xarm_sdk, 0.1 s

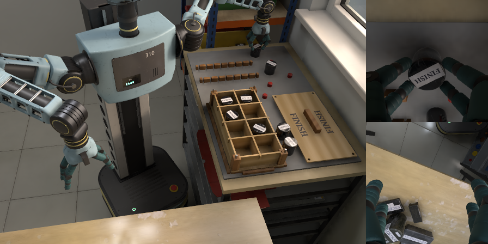R 363 -303 207, 0 0 -100, 0 100 0, 112, tips 19 -66 131, 19 66 131, -19 66 131, -19 -66 131. L -32 721 67, 0 0 -100, 39 92 0, 38, tips 19 27 131, 19 -27 131, -19 -26 131, -19 26 131. Base. Camera 956 -366 980, -58 38 -72, 53 85 2
right.set_servo_cartesian([362.6, -303.2, 206.9, 180.0, -0.1, -180.0])
right.set_gripper_position(850)
right.move_thumb(18.6, -65.8, 131.2)
right.move_index(18.6, 65.7, 131.2)
right.move_middle(-18.6, 65.7, 131.2)
right.move_ring(-18.6, -65.7, 131.2)
left.set_servo_cartesian([-32.2, 721.2, 66.6, -179.8, -0.1, 156.9])
left.set_gripper_position(292)
left.move_thumb(19.1, 27.3, 130.9)
left.move_index(18.6, -27.3, 131.1)
left.move_middle(-18.6, -26.4, 131.2)
left.move_ring(-18.6, 26.3, 131.1)
base.move(0.0, 0.0, 0.0)

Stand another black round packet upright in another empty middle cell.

right.set_servo_cartesian([362.7, -303.3, 206.9, 179.9, -0.1, -180.0])
left.set_servo_cartesian([-32.4, 720.9, 69.0, -179.8, -0.1, 156.9])
left.set_gripper_position(281)
left.move_thumb(19.1, 26.3, 130.9)
left.move_index(18.6, -24.3, 131.2)
left.move_middle(-18.6, -23.4, 131.2)
left.move_ring(-18.6, 24.3, 131.1)
base.move(-0.2, 0.1, 0.0)
